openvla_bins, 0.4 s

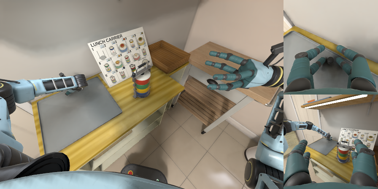R 228 -81 337, -95 -20 25, 32 -72 61, 112, tips 19 -66 131, 19 66 131, -19 66 131, -19 -66 131. L -501 -45 718, -75 12 66, 39 -72 57, 27, tips 19 22 131, 19 -22 131, -19 -22 131, -19 22 131. Base. Camera 567, 0 -62 -78

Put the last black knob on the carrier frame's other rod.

128 128 128 128 128 128 255 128 128 128 128 128 128 128 128 128 128 128 128 128 128 128 128 128 128 39 128 124 128 128 132 128 128 133 128 128 124 128 128 128 128
